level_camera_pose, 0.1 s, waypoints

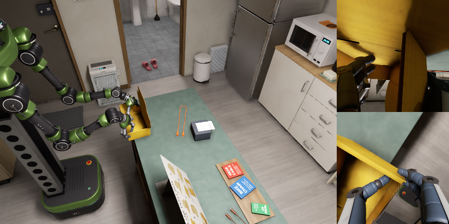R -281 1171 1016, 13 99 -7, -55 2 -84, 17, tips 0 -15 140, 12 18 143, -12 20 144. L -253 1201 1215, 40 61 -68, 85 3 53, 81, tips 0 53 145, 12 -45 145, -12 -46 147. Base. Camera 2064, -1 69 72, 100 2 0
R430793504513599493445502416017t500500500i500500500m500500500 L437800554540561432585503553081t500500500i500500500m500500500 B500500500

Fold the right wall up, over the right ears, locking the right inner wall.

R429797503512599493445501416002t500509497i500489497m500485496 L435806554539565435586499551064t500490500i500505502m500504500
